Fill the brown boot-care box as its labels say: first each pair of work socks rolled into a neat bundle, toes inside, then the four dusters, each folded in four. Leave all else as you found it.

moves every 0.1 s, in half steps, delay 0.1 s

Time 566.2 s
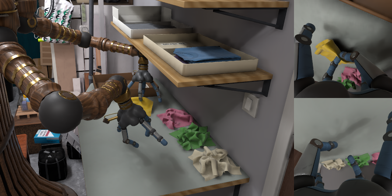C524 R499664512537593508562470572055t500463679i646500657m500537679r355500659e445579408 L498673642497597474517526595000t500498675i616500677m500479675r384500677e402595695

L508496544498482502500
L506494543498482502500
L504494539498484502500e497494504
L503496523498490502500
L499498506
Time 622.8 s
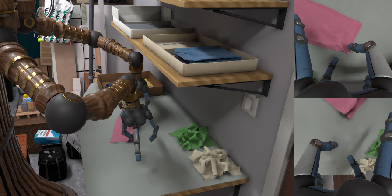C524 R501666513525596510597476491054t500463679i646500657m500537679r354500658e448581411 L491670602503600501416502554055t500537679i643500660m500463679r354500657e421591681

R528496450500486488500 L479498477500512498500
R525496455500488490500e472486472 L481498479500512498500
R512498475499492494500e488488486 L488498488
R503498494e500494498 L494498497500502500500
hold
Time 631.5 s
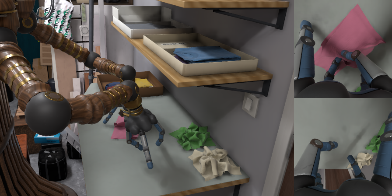C524 R507665503531594512595468502054t500463679i646500657m500537679r354500658e439577403 L480679575501600500508500600000t500504678i626500673m499485678r380500675e420619661

L490454497504504486500r503500501e511478510
L487454494504504484500
L485452492504506484500r502500501
L485450494505506482500e514470512
L484446498505506482500e525444524
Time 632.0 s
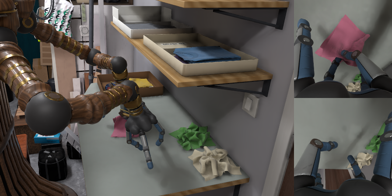C524 R507665503531594512595468502054t500463679i646500657m500537679r354500658e439577403 L478666574515599503511495599000t500504678i629500671m499485678r384500677e422614663

L483440504507508483500e525440524
L486448510506510485500e511458520
L491468517506510487500
L495488534506508489500
L502500555503508492500
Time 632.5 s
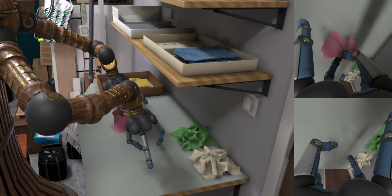C524 R507665503531594512595468502054t500463679i646500657m500537679r354500658e439577403 L476653575531595507517487598000t500504678i629500671m499485678r385500677e425602669

L506506568503508496500
L508510570500506500500
L510512566495506505500
L513518563492504511500
L515524561490502513500
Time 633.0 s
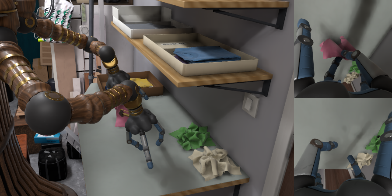C524 R507665503531594512595468502054t500463679i646500657m500537679r354500658e439577403 L478655592534594505524486596000t500504678i629500671m499485678r385500677e413600684

L515530561490502513500
L517530561490502513500e458514522
L517526561490504513500e463516517
L519524562490504515500e472510514
L519524560488504514500
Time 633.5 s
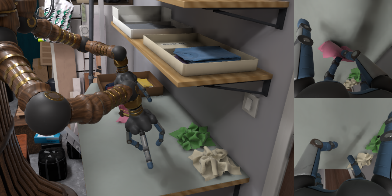C524 R507665503531594512595468502054t500463679i646500657m500537679r354500658e439577403 L483663609521598495528498596000t500504678i629500671m499485678r385500677e401602692

L520524558488504514500
L522522556488504514500
L524518554490502513500
L525514552490502513500
L525510550490500511500
